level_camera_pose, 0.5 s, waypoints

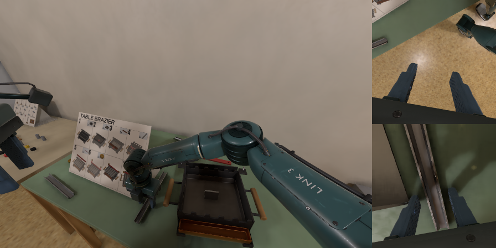R -149 489 275, -1 100 -1, 95 0 -31, 44. L -324 195 163, -1 100 0, 49 0 -87, 50. Base. Camera 506, 0 48 88, 100 0 0
R463622319499600499595500469044 L419549291499600500549500413050 B500500500

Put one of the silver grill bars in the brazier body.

R463623319500600499595500470000 L419549291499600500549501413050
